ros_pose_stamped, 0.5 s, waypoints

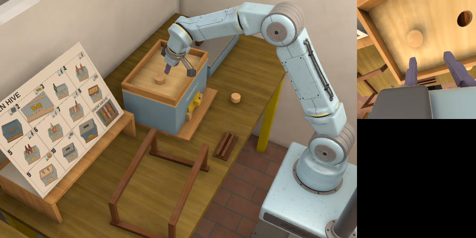R 661 -19 250, 33 -2 -94, -8 -100 -1, 50. Camera 94 917 1125, 34 -61 -72, -87 -49 0
pose: {position: {x: 0.6615, y: -0.0186, z: 0.2501}, orientation: {x: 0.985, y: -0.040, z: 0.169, w: 0.004}}
gripper: {position: 0.0495}

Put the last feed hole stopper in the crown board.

pose: {position: {x: 0.5676, y: -0.0962, z: 0.2352}, orientation: {x: 0.978, y: -0.130, z: 0.162, w: 0.020}}
gripper: {position: 0.0525}
